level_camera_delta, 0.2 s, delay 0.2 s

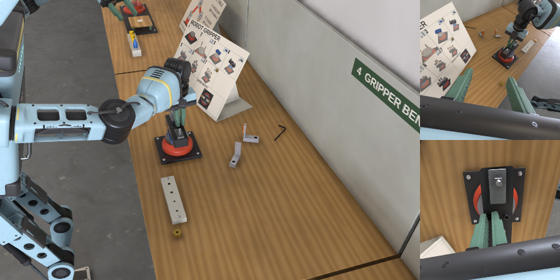R -101 819 1118, 0 100 1, -90 0 -43, 8. L -313 569 1468, 62 57 -54, -65 0 -76, 60. Base. Camera 938, 0 63 78, 100 -1 0

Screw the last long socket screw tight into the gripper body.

R500500500500577501492 L500500500500500500500
